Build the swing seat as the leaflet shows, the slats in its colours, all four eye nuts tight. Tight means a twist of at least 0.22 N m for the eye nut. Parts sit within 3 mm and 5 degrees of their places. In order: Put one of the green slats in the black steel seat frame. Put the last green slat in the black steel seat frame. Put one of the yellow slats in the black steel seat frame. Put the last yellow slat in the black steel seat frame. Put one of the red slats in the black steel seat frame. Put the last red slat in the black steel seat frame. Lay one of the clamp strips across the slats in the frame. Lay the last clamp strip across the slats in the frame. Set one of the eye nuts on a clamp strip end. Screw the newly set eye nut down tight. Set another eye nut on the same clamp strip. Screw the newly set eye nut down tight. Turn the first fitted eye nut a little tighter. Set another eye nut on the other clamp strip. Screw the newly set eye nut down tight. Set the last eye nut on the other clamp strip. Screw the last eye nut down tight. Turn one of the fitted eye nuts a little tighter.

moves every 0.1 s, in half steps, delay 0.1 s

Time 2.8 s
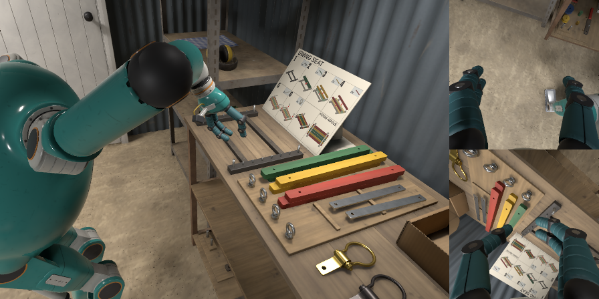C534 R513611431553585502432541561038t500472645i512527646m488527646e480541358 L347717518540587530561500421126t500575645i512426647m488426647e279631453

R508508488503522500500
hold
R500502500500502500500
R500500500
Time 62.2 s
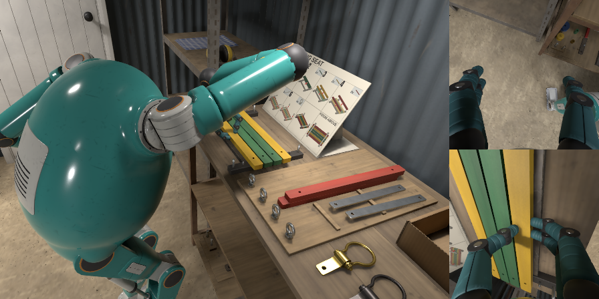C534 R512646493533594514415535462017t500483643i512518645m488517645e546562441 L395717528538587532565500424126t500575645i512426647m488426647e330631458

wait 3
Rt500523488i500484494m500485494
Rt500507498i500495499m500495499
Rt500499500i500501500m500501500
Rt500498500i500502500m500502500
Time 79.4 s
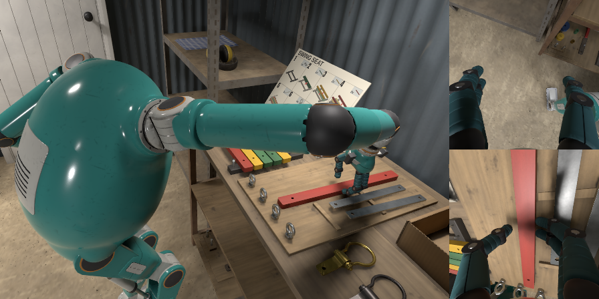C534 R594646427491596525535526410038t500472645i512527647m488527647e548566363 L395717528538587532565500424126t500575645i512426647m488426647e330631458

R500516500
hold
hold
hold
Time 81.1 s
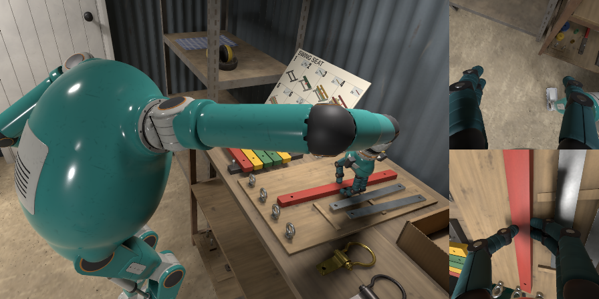C534 R594647426489596525535527410017t500483643i512517645m488517645e548566363 L395717528538587532565500424126t500575645i512426647m488426647e330631459

R494450498
R490434496
R490436496
R493446496
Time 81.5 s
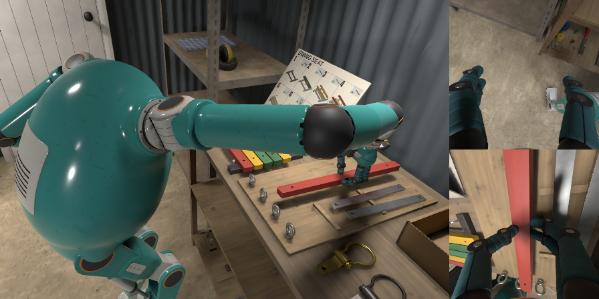C534 R593635426490596525536527410017t500483643i512517645m488517645e545565359 L395717528538587532565500424126t500575645i512426647m488426647e330631459

R496468499
hold
hold
R500500500
hold
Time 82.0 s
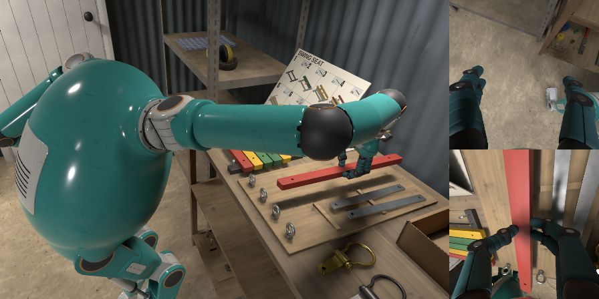C534 R592631425490596525536527410017t500482643i512517645m488517645e545565358 L395717528538587532565500424126t500575645i512426647m488426647e330631459

hold
R471498493501482501500
R441496485503462503500
R415494478504446501500
R400496480504434501500
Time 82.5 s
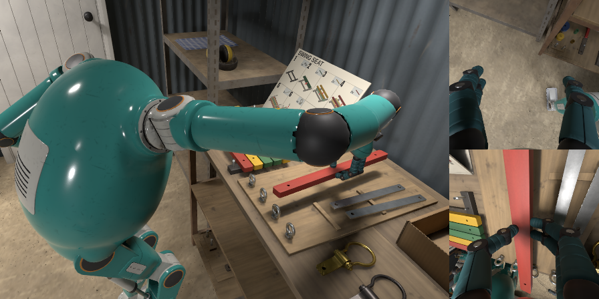C534 R581630422483596523556529423017t500482643i512517645m488517645e541566353 L395717528538587532565500424126t500575645i512426647m488426647e330631459

R403496504504430504500
R415496532503434505500
R439498572502446504500
R459500603502456504500e551470588
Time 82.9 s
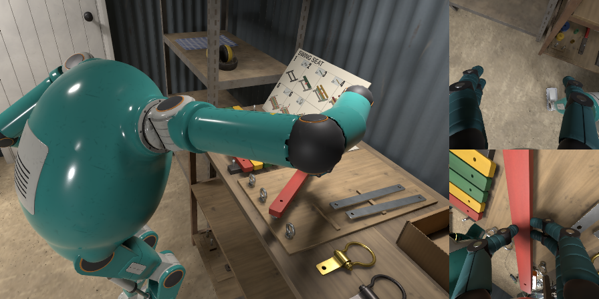C534 R562630428472595515585532458017t500482644i512517645m488517645e542565355 L395717528538587532565500424126t500575645i512426647m488426647e330631459

R473500618500462503500
R482496620501466501500
R480500622501466501500
R482500620501468501500e529484627
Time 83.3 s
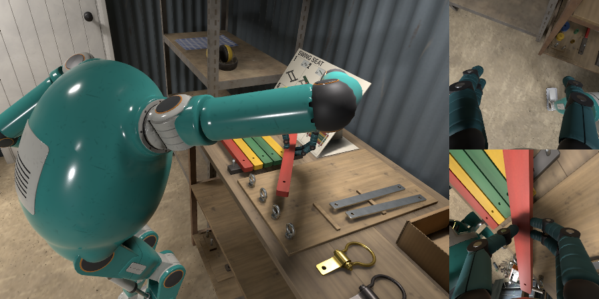C534 R557630454467594506593533483017t500482644i512517645m488517645e553559380 L395717528538587532565500424126t500575645i512426647m488426647e330631458

R482500623503466503500e519490632
R482500620503466503500
R481500617501468501500
R483500619501468501500
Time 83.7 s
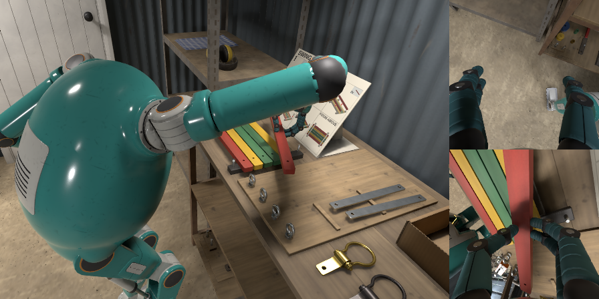C534 R552630480465594498593535507017t500482644i512517645m488517645e555559409 L395717528538587532565500424126t500575645i512426647m488426647e330631458

R482500620501468501500
R481502614501468501500e466526635
R483508600501470501500
R486518582500474500500
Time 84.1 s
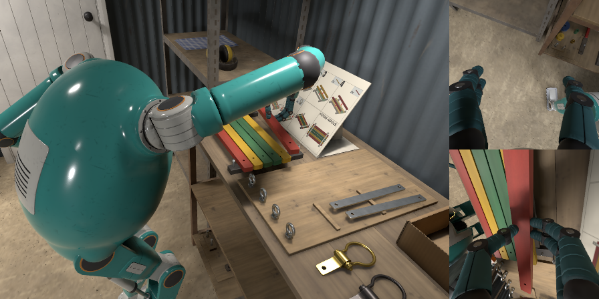C534 R548631505465593490588537530017t500482644i512517645m488517645e549565439 L395717528538587532565500424126t500575645i512426647m488426647e330630458

R493534544500482500500
R497538516500488500500
R503526500
R501510499
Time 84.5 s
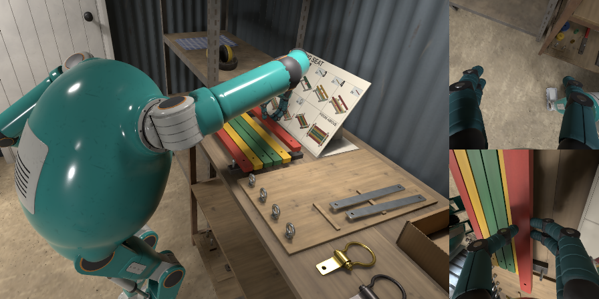C534 R547638510466593486584537538017t500482644i512517645m488517645e544572448 L395717528538587532565500424126t500575645i512426647m488426647e330631458

hold
hold
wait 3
R500502500
R501506501
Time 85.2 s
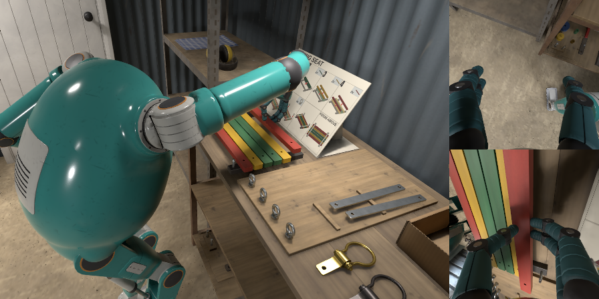C534 R547638510466593486585537538017t500482644i512517645m488517645e545572447 L395717528538587532565500424126t500575645i512426647m488426647e330630458

R501510501499500501500
R501510501
R501510501
R500510500
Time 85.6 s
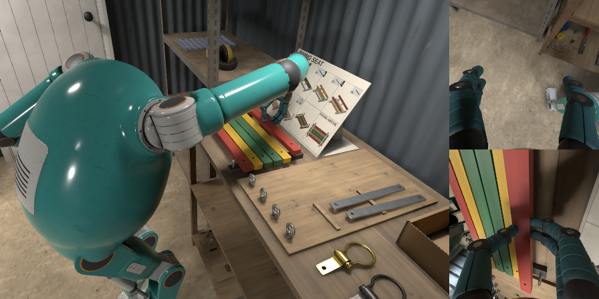C534 R548640511465593486585538538017t500482644i512517645m488517645e544574449 L395717528538587532565500424126t500575645i512426647m488426647e330630459

R500510500
R500510500
R500510500
R500508500
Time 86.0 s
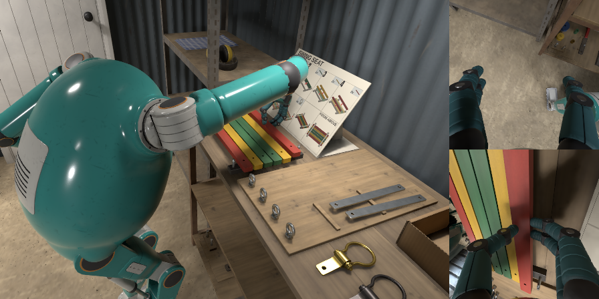C534 R547643511465593486584538538017t500482644i512517645m488517645e544576449 L395717528538587532565500424126t500575645i512426647m488426647e330630458

R500508500
R500508500
R500508500
R500508500
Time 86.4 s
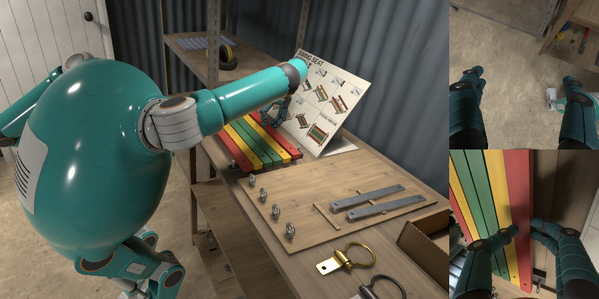C534 R547645511465593486584538538017t500482644i512517645m488517645e545577449 L395717528538587532565500424126t500575645i512426647m488426647e330630458

R500508500
R500508500
R500508500
R500510500
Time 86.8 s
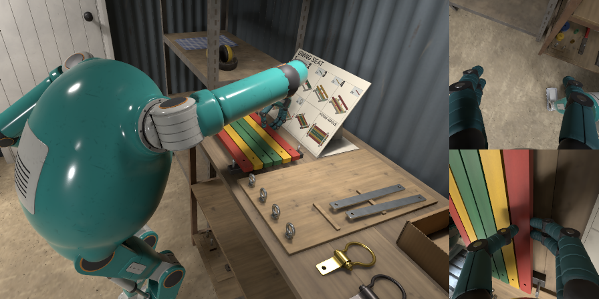C534 R547646511465593486584538538017t500482644i512517645m488517645e545577449 L395717528538587532565500424126t500575645i512426647m488426647e330630459

R500500500
hold
hold
hold
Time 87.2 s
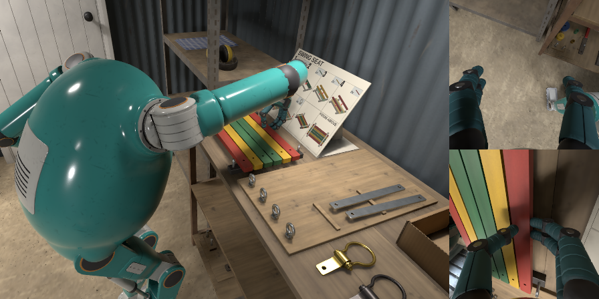C534 R547646511465593486584538538017t500482644i512517645m488517645e545578449 L395717528538587532565500424126t500575645i512426647m488426647e330631459

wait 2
Rt500528485
Rt500519491i500486495m500486495
Rt500504499i500499500m500499500
Rt500494502i500506502m500506502
Rt500493502i500507502m500507502
Rt500493502i500506502m500506502
Rt500494501i500503500m500503500
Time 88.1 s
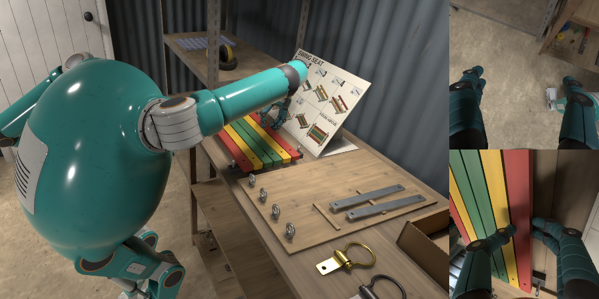C534 R548646511465593486585538538028t500478645i512523647m488523647e545577449 L395717528538587532565500424126t500575645i512426647m488426647e330630458

Ri500500499m500501500
R499500499i500499500m500499500
R499498499t500495502
R499496499t500494502
R499490499
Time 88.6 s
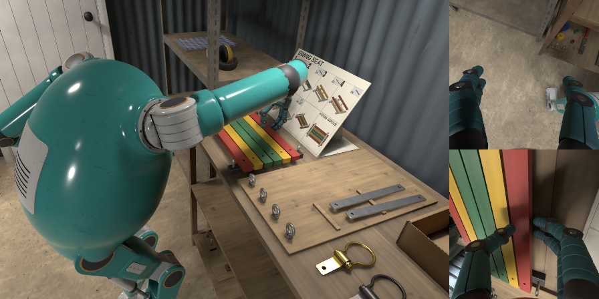C534 R548646511465593486584538538031t500475646i512523647m488523647e545577449 L395717528538587532565500424126t500575645i512426647m488426647e330630459

R500476497500502500500t500498501
R508442488501506499500t500503500
R522426472505512494500t500504499
R543446442510526485500
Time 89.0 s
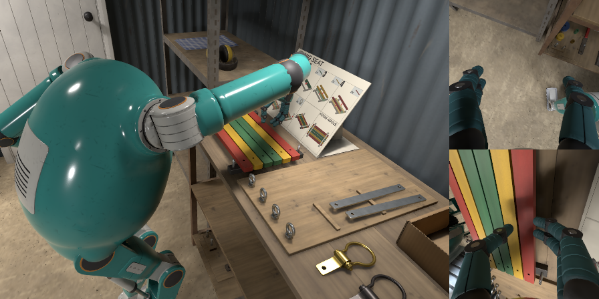C534 R550635508467594489587535534031t500475646i512523647m488523647e547570443 L395717528538587532565500424126t500575645i512426647m488426647e330630459

R557478417514538478500e546440367 Le500500500
R565490403517544475500e537446353
R568490397518546473500e521456347
R572490392520548472500e509472348
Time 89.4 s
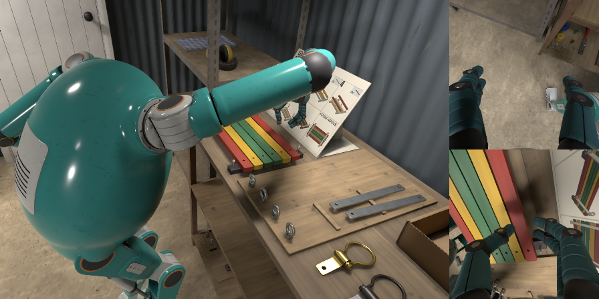C534 R564632488484598509599515508030t500476646i512523647m488523647e555558412 L395717528538587532565500424126t500575645i512426647m488426647e330630459

R573492391518548473500e494480353
R572492392518548473500
R572494392518550473500
R570500394508548485500
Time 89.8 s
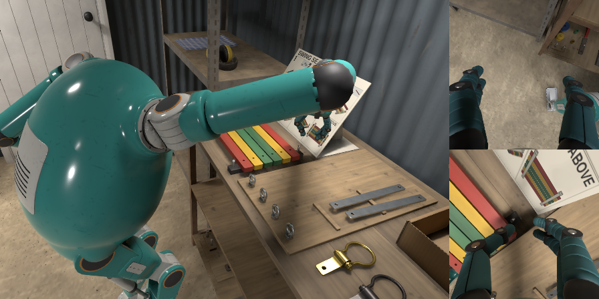C534 R581630465511596524596496472029t500476646i512523647m488523647e552557381 L395717528538587532565500424126t500575645i512426647m488426647e330630459

R575500395497548500500
R576504396488548511500e491506471
R576508396485546516500e498504490
R575508398486544519500e503506503
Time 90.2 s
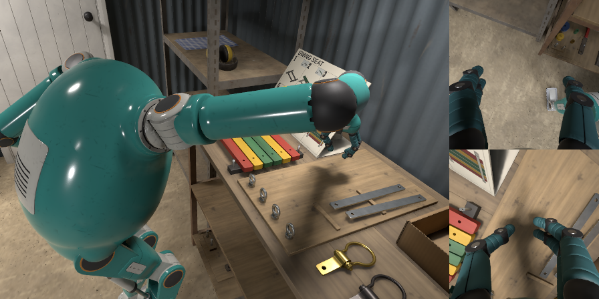C534 R598630443513598514580498440029t500476646i512523647m488523647e550559372 L395717528538587532565500424126t500575645i512426647m488426647e330630459

R576510396486546519500e508506515
R576508396484546518500
R575508398484546518500
R564516413485542516500
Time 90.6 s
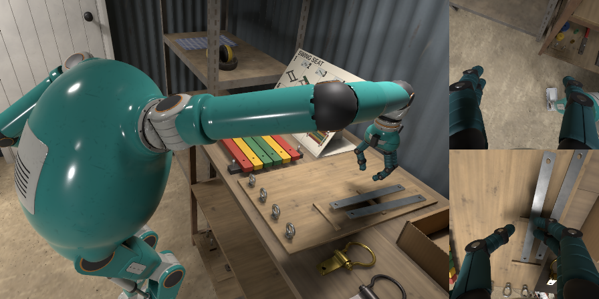C534 R614633420501600501555500416029t500476646i512523647m488523647e553562377 L395717528538587532565500424126t500575645i512426647m488426647e330630459

R552524429487536512500
R533536457492524506500
R512546484494514500500
R503534497
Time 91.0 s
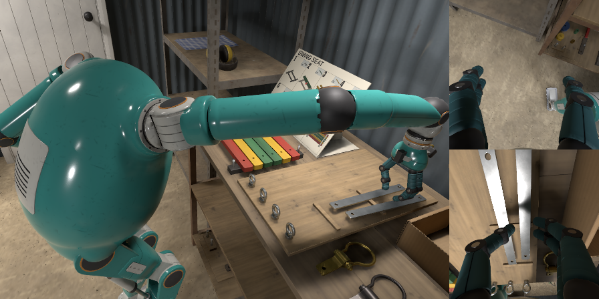C534 R622640410494600495537498407029t500476646i512523647m488523647e557568385 L395717528538587532565500424126t500575645i512426647m488426647e330630459

hold
hold
hold
R500502500
hold
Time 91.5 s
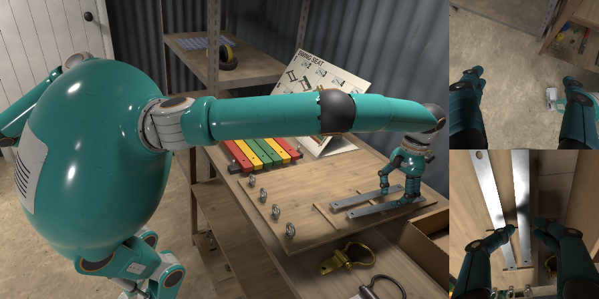C534 R622642410494600494536497407029t500476646i512523647m488523647e557569385 L395717528538587532565500424126t500575645i512426647m488426647e330630459

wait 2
Rt500503500i500498500m500498500
R500506500501500499500t500508498i500493498m500494498
R500510500t500504500i500495500m500495500
R500512500501500499500t500510497i500492498m500492498
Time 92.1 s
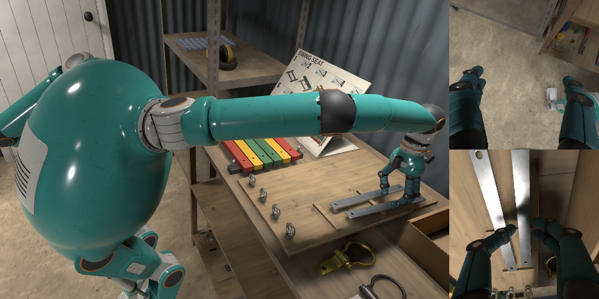C534 R622643410495600495536497407021t500481645i512519646m488519646e557569384 L395717528538587532565500424126t500575645i512426647m488426647e330630459

R500510500t500500501i500499501m500499501
R500510500501500499500
R500512500i500502501m500502501
R500512500
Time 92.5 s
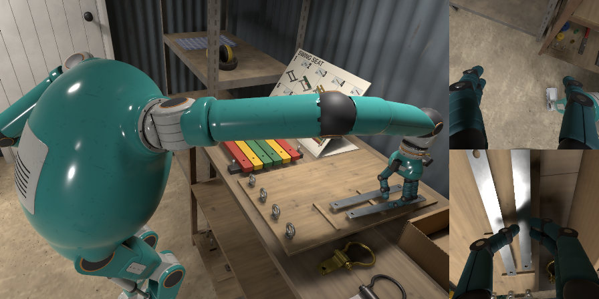C534 R622645410496600496536497407017t500482645i512517647m488517647e557570384 L395717528538587532565500424126t500575645i512426647m488426647e330630459

R500510500
R500508500
R500508500
R500508500
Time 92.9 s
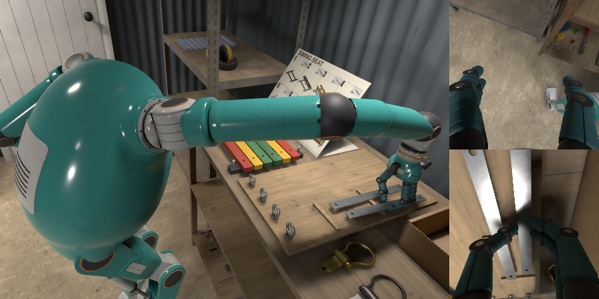C534 R622648410496600496536498407018t500482646i512517647m488517647e557570384 L395717528538587532565500424126t500575645i512426647m488426647e330630459

R500500500
hold
Ri500501500
hold
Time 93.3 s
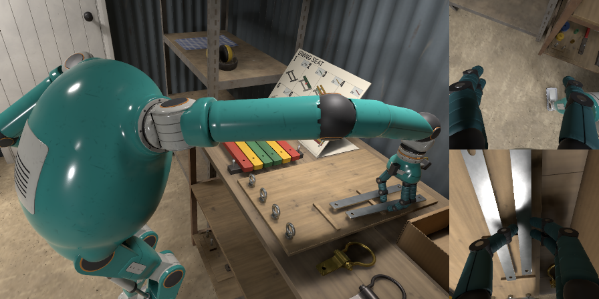C534 R622648410496600496536498407019t500482646i512518647m488517647e557570384 L395717528538587532565500424126t500575645i512426647m488426647e330630459

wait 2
R500502500t500502500i500498500
R500504500t500506500i500495500
Rt500503500i500499500
Rt500505497i500496498m500495498
Rt500505497
Rt500506498i500494499m500493499
Rt500505499i500495499m500495499
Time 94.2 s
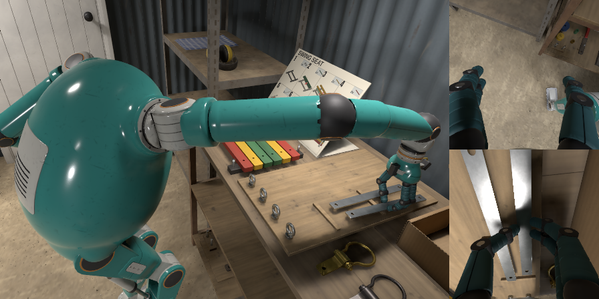C534 R622648410496600496536498407012t500486644i512516646m488515646e557571384 L395717528538587532565500424126t500575645i512426647m488426647e330630459

hold
Rt500504499i500496499m500496499
Ri500495498m500495498
Rt500505498i500494498m500494498
Rt500506498m500493498
hold
Rt500508496i500492497m500492497
hold
Rt500509496i500491497m500491497
R499502501
R499494501t500511495i500490496m500490496
R499484501
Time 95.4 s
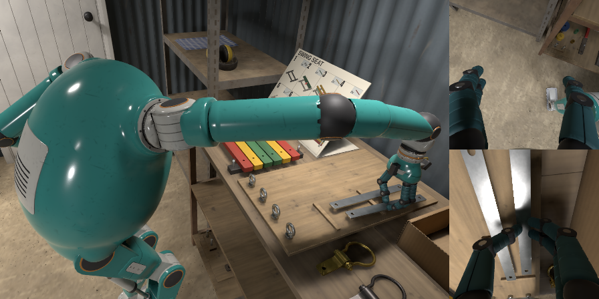C534 R622647410496600496536497407008t500488644i512514646m488514646e557570384 L395717528538587532565500424126t500575645i512426647m488426647e330630459

R500474500t500513494i500489496m500489496
R496466499
R488454495t500515493i500488495m500488495
R481446491
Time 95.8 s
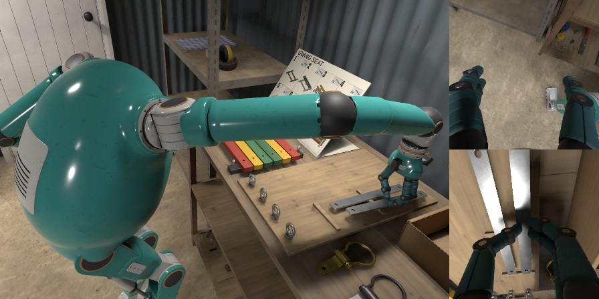C534 R621642409496600496536497407008t500488644i512513646m488513646e556567381 L395717528538587532565500424126t500575645i512426647m488426647e330630459

R480448490t500516492i500487494m500486494
R483458493
R491476498t500517491i500486494
hold
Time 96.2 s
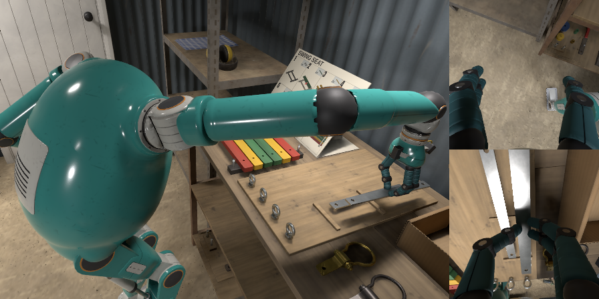C534 R617632408496600496537497407008t500488644i512513646m488513646e553563376 L395717528538587532565500424126t500575645i512426647m488426647e330630459

R500498500
hold
hold
hold
R477498517
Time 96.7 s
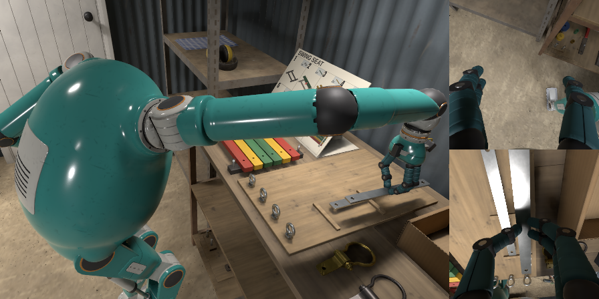C534 R617631407496600496537497407008t500488644i512513646m488513646e553563376 L395717528538587532565500424126t500575645i512426647m488426647e330630459

R451496537501500499500
R428494554
R413492565503498500500e483484471
R408492571e485486478
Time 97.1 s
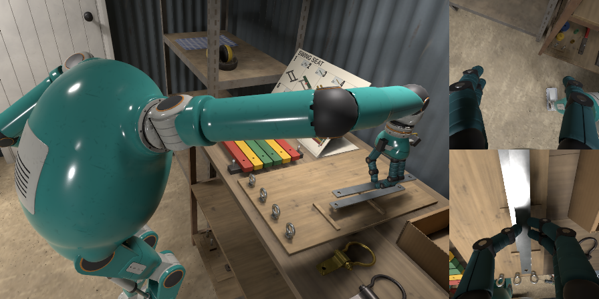C534 R605631416497600496537497407008t500488644i512513646m488513646e550561369 L395717528538587532565500424126t500575645i512426647m488426647e330630459

R407494572503498500500e491490489
R405496571e494490498
R405494571e499488507
R406494569501498499500e502486515
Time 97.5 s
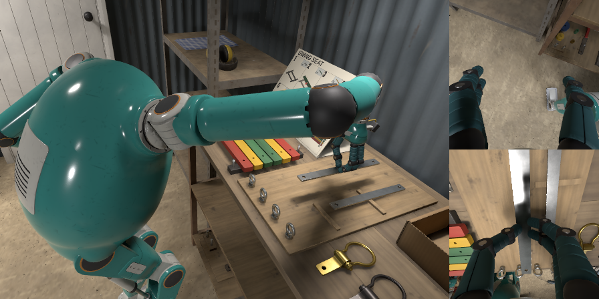C534 R584630431498600497538498407008t500488644i512513646m488513646e548558369 L395717528538587532565500424126t500575645i512426647m488426647e330631459

R405496571e506484527
R404496572503498500500e506480535
R404494572
R405494571
